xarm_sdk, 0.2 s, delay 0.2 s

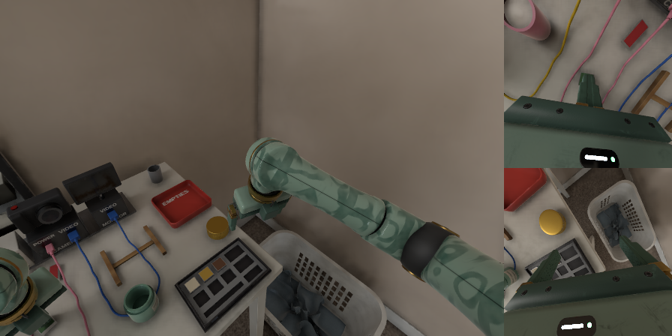R 545 -122 94, 27 6 -96, 18 -98 0, 110. L 456 326 28, 20 21 -96, 72 -70 0, 0. Base. Camera 185 -21 540, 76 -19 -62, -25 -97 0
right.set_servo_cartesian([544.7, -122.3, 94.3, -179.8, -16.3, 10.5])
right.set_gripper_position(850)
left.set_servo_cartesian([456.1, 326.4, 27.9, -179.8, -16.4, 45.6])
left.set_gripper_position(0)
base.move(0.0, 0.0, 0.0)

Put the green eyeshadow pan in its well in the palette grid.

right.set_servo_cartesian([544.8, -122.3, 94.2, -179.8, -16.3, 10.5])
left.set_servo_cartesian([455.9, 326.9, 24.5, -179.8, -16.5, 45.6])
base.move(0.2, -0.2, 0.0)
